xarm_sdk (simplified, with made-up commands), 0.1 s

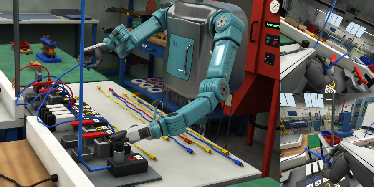R 595 29 233, 43 51 -74, 77 -64 0, 2, tips 17 34 106, 19 57 107, 6 45 63. L 634 397 79, 54 -76 -37, -82 -58 0, 2, tips 18 -35 106, 18 -58 107, 6 -45 63. Base. Camera 1203 1636 633, -46 -85 -28, -89 46 6
right.set_servo_cartesian([594.8, 29.2, 233.4, 179.7, -42.0, 50.4])
right.set_gripper_position(16)
right.move_thumb(17.2, 34.1, 106.0)
right.move_index(19.3, 57.2, 107.0)
right.move_middle(6.2, 44.7, 62.7)
left.set_servo_cartesian([633.9, 397.0, 79.0, -179.4, -68.3, -55.2])
left.set_gripper_position(15)
left.move_thumb(17.6, -34.6, 105.8)
left.move_index(18.5, -57.8, 106.6)
left.move_middle(6.4, -44.7, 63.3)
base.move(0.0, 0.0, 0.0)

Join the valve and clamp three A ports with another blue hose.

right.set_servo_cartesian([594.6, 28.9, 233.9, 179.7, -42.1, 50.5])
right.set_gripper_position(0)
right.move_thumb(18.5, 43.5, 101.1)
right.move_index(20.1, 48.3, 102.6)
right.move_middle(6.1, 44.7, 62.6)
left.set_servo_cartesian([633.9, 397.0, 72.0, -179.4, -68.3, -55.3])
left.set_gripper_position(0)
left.move_thumb(18.5, -43.6, 100.9)
left.move_index(19.5, -49.7, 102.5)
left.move_middle(6.4, -44.8, 63.7)
base.move(0.0, 0.1, 0.0)
